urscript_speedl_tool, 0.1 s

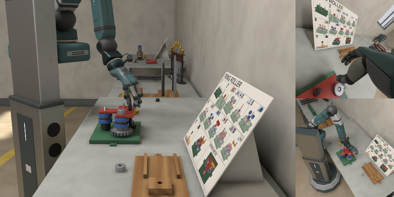R -54 288 1137, 14 99 7, 50 -1 -87, 43, tips 13 17 124, 25 75 125, 7 76 125. Base. Camera 437, 0 23 97, 100 -1 0

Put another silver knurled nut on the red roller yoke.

speedl(in_tool([0.065, 0.171, 0.130, 0.04, -0.17, -0.38]), a=5)
rq_move(138)
set_thumb([0.000, 0.000, 0.000])
set_index([0.000, 0.000, 0.000])
set_middle([0.000, 0.000, 0.000])
set_base([0.000, 0.000, 0.00])
